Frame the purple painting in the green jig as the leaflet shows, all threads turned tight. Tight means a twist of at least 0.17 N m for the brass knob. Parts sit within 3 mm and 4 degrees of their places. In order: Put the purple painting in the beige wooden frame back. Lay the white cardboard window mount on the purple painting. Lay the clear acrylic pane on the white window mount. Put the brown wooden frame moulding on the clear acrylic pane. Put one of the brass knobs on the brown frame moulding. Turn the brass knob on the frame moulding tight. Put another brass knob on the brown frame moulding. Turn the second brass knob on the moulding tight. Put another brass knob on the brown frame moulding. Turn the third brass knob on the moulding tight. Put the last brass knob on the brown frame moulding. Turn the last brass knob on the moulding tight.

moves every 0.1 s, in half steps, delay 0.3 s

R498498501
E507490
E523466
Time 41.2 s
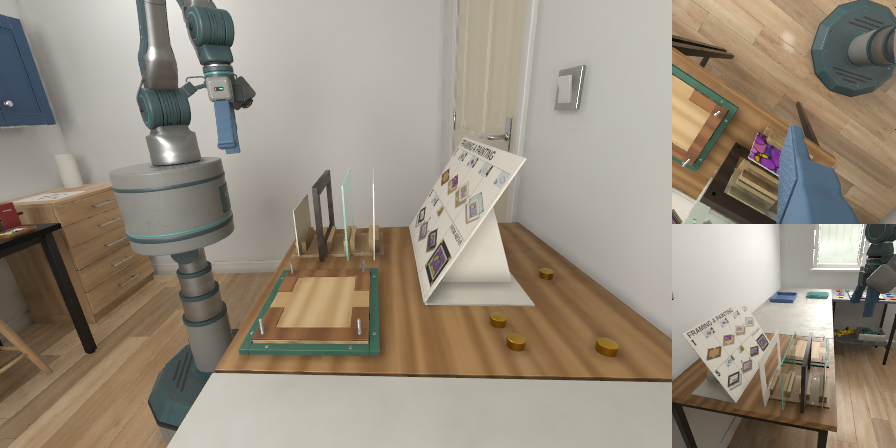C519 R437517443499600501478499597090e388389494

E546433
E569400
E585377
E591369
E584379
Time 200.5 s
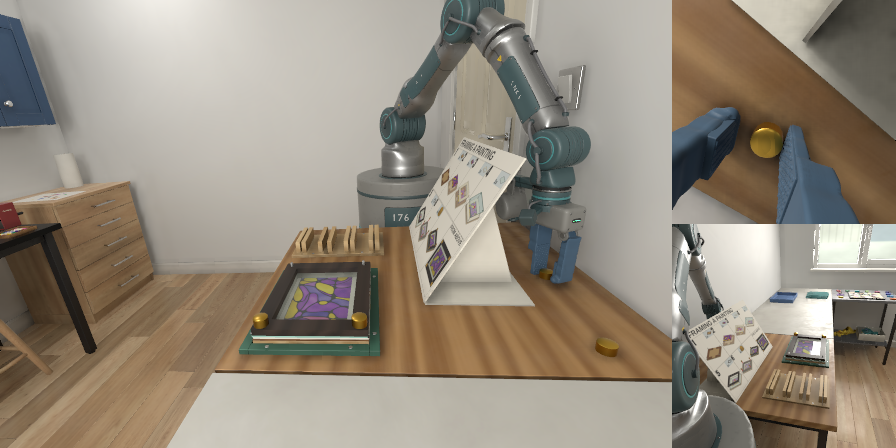C519 R601589403500600500476500597035e581453464

hold
hold
hold
hold
hold
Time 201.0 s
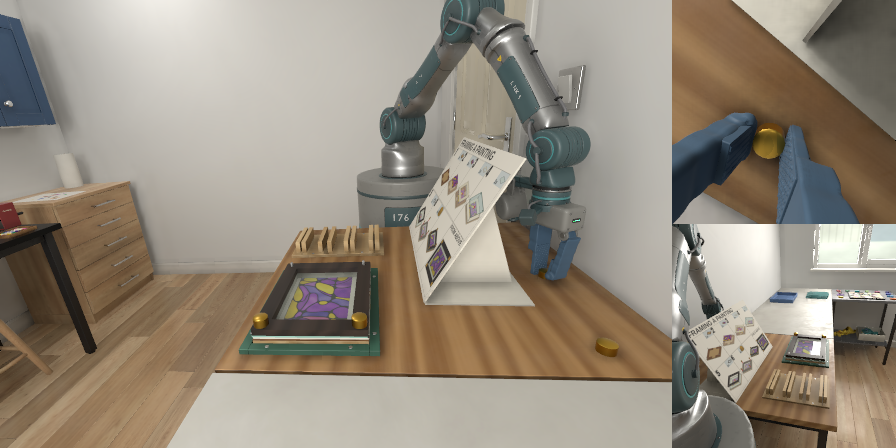C519 R601589403500600500476500597024e581453464

R498494501
R498482500
R500458498
R503432497498500500500
R507406489494500499500
R508386483491500496500
R509370480489500495500
R505362479487500495500
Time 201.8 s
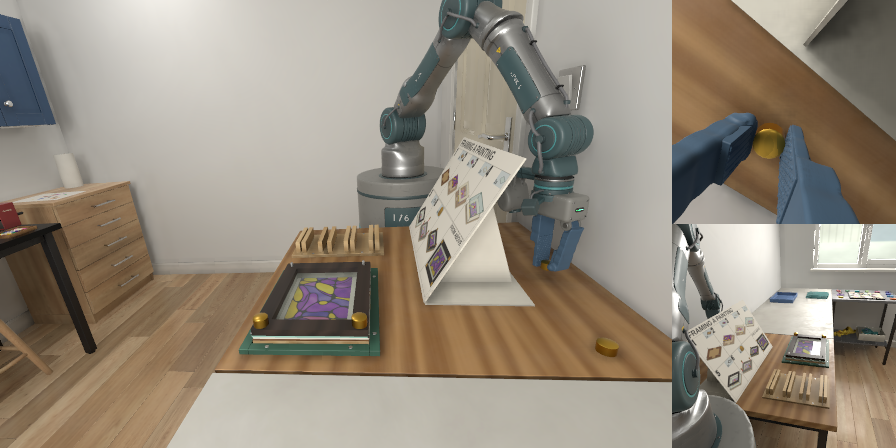C519 R601579402500600499476501597024e579446469

R498358481487500495500
R487358486487498495500
R467360494489496495500
R448368501490494498500
R424386507491492502500
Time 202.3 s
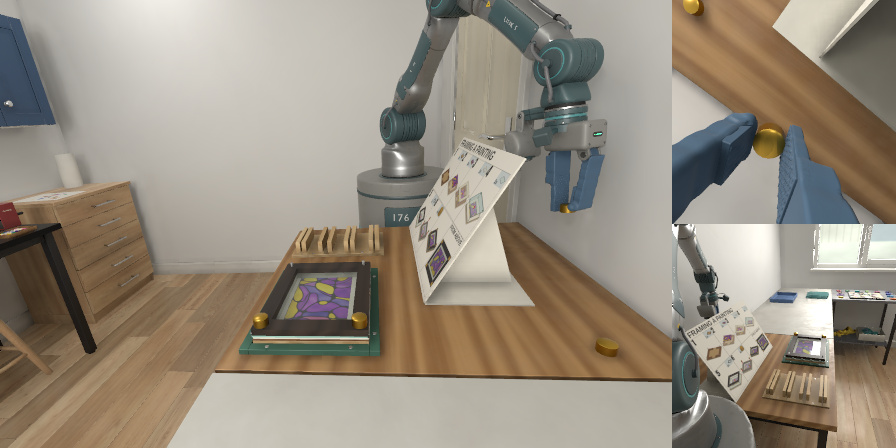C519 R603545396505599488477513596024e574431484

R404410511494490507500
R383442515497486510500
R369474517503484511500
R362506519507482511500
R364530520508482512500
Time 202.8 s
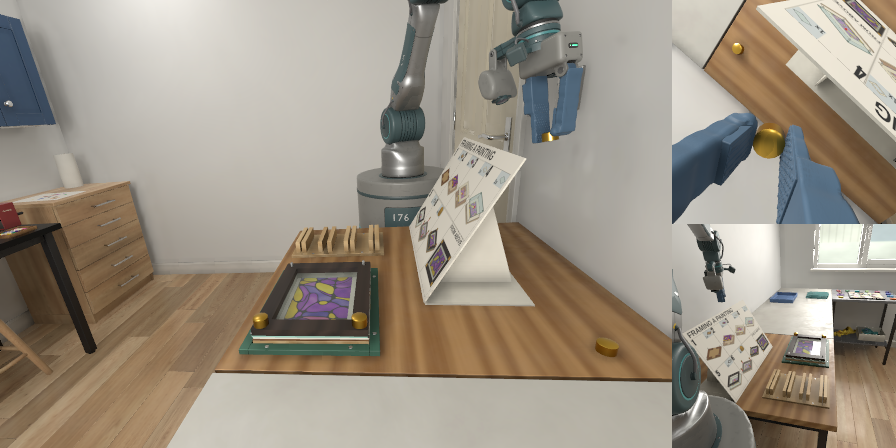C519 R585516397506598480469520593024e563421499

R366550523511482511500
R371564525512480512500
R378576527513478509500
R385586529512478507500
R391592531511478505500
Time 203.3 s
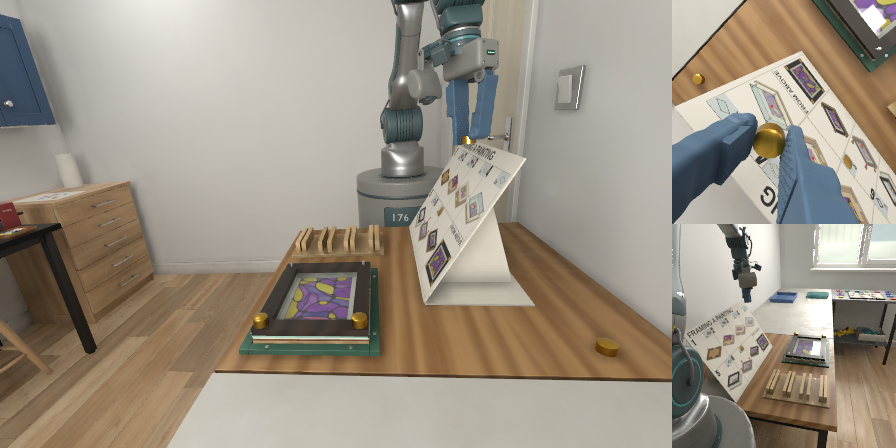C519 R550522402501599487453511587024e552421497

R398598532511476502500
R404602531509476502500
R413606530507476501500
R429598525504480501500
R448582519501482501500
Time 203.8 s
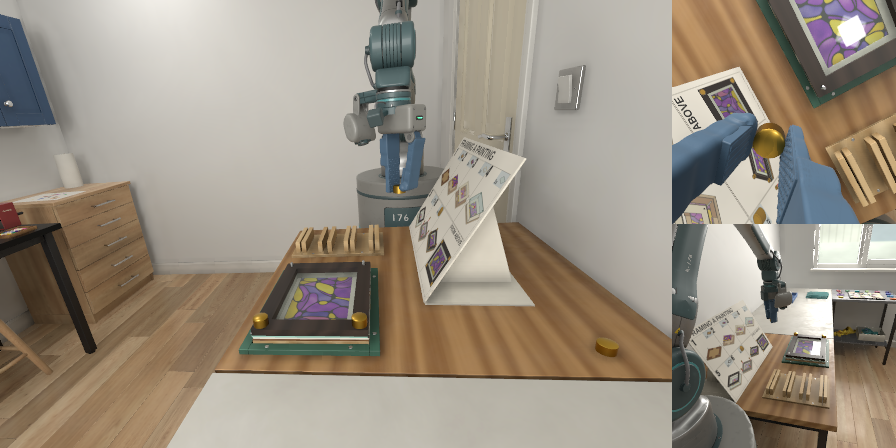C519 R522545409500600498435501576024e540429487

R470556512499488501500
R485534508499494501500
R495514504
hold
hold
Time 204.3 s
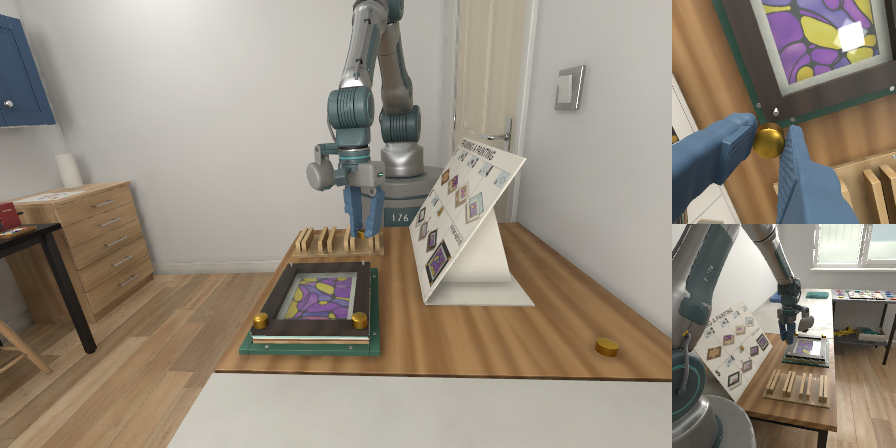C519 R507565414500600500424500565024e532436479

R503498500
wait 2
R504498502
hold
R504498502
hold
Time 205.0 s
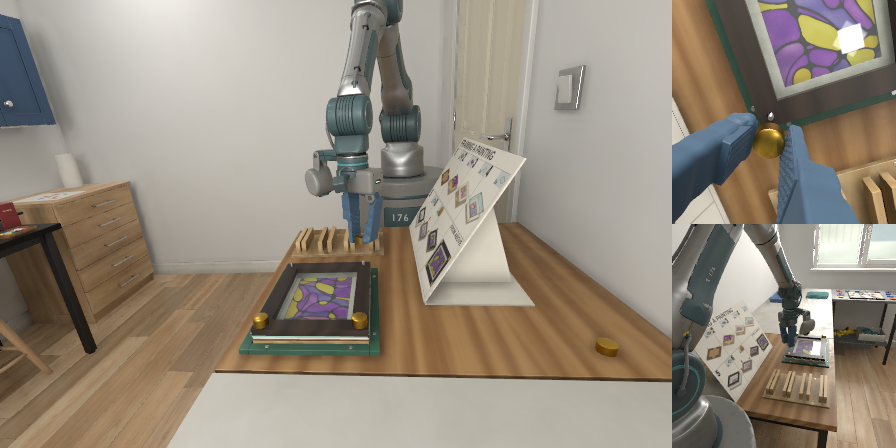C519 R507567414500600500424500565024e531437479

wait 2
R500508500
R502520499
R500532497
R500536497
R502532499
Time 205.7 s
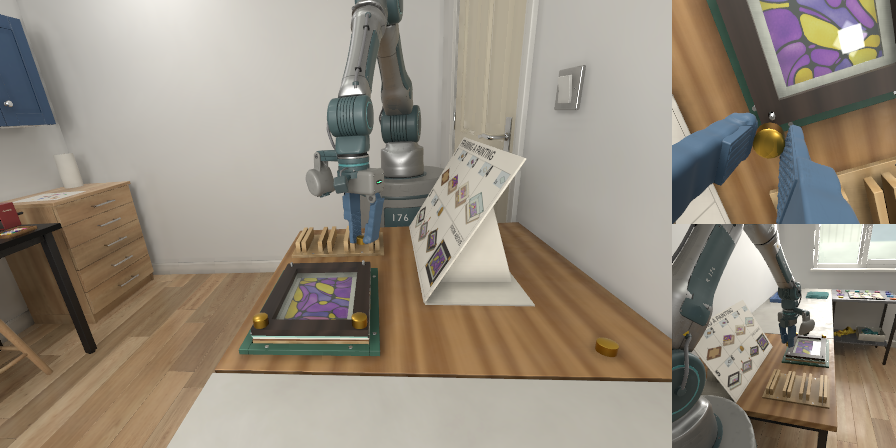C519 R507569414500600500424500565024e531438477

R503524500
R501514502
R501510502
R501506502
R501504502
